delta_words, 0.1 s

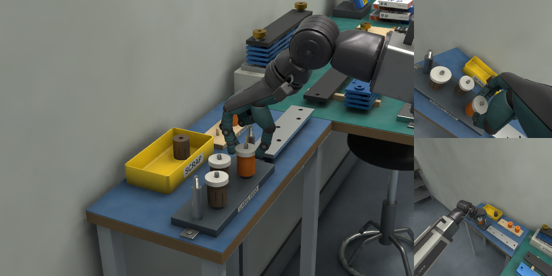R 50 502 945, 0 100 0, -87 0 48, 32, tips 14 22 122, 25 70 123, 6 70 123, -8 29 65, -17 31 57. Base. Camera 575, -2 45 89, 100 4 0

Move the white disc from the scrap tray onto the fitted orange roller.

R up 1 open 4t500497500i500503500m500503500r500500499l500500500
